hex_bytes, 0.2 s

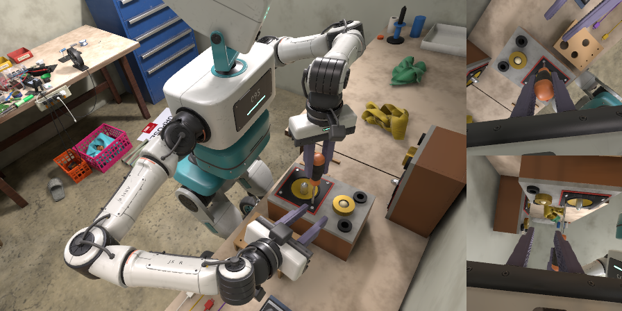R 108 601 365, 64 37 67, -72 0 69, 40. L 133 560 469, 0 100 0, -98 0 -20, 29. Base. Camera 853, -9 72 69, 99 12 0

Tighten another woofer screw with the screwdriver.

800800800800800800AF57BC7FB7527FE7FC2E8E15800800800
